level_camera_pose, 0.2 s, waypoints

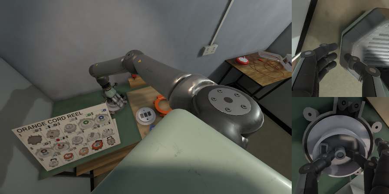R -257 690 500, 6 100 -2, 91 -7 -42, 18, tips 0 -19 145, 23 79 145, 0 16 146, -23 77 145. L -245 1102 -232, 0 100 1, 69 -1 72, 13, tips 0 17 145, 23 -15 147, 0 -15 147, -23 -15 147. Base. Head -46 52. Camera 1537, 0 79 62, 100 0 0
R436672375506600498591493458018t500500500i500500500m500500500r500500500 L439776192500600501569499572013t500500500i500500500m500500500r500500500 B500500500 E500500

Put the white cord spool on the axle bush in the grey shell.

R436674375506600498591493458003t500513496m500483493r500501500 L439776192500600501569499572014i500499500m500499500r500499500
